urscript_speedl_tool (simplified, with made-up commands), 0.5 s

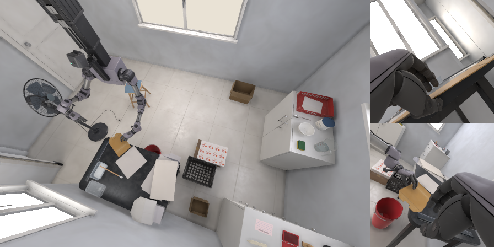R -1172 1309 623, 26 95 -16, 80 -31 -51, 30, tips 15 24 125, 23 70 125, 5 70 125, -11 40 66, -27 38 60. L -823 1534 458, -60 58 -55, 42 82 39, 22, tips 15 -28 124, 22 -64 125, 5 -65 125, -11 -40 66, -27 -38 59. Base. Camera 2296, -5 92 39, 100 6 0

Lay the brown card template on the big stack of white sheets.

right: speedl(in_tool([0.000, 0.000, 0.000, 0.00, 0.00, 0.00]), a=5)
right: rq_move(174)
right: set_thumb([0.000, 0.000, 0.000])
right: set_index([0.000, 0.000, 0.000])
right: set_middle([0.000, 0.000, 0.000])
right: set_ring([0.000, 0.000, 0.000])
right: set_little([0.000, 0.000, 0.000])
left: speedl(in_tool([-0.001, -0.021, -0.014, 0.00, 0.00, 0.00]), a=5)
left: rq_move(233)
left: set_thumb([0.000, -0.008, 0.000])
left: set_index([-0.001, 0.012, 0.000])
left: set_middle([0.000, 0.015, 0.000])
left: set_ring([0.000, 0.000, 0.000])
left: set_little([0.000, 0.000, 0.000])
set_base([0.000, 0.000, 0.000])
